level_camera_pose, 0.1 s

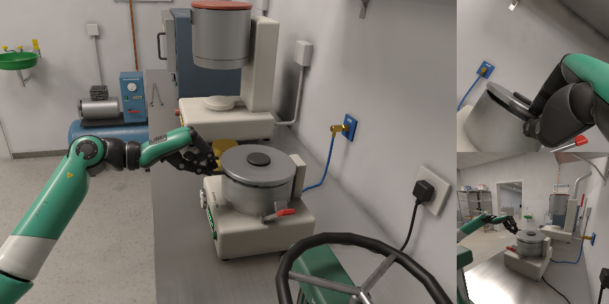R -31 410 677, 72 67 16, 66 -74 15, 0, tips 22 46 153, 25 65 154, 9 56 79. Camera 616, 2 48 88, 100 -3 0
R492602419572567516566426515000t500500500i500500500m500500500

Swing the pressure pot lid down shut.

R492605419t500503499i501497499
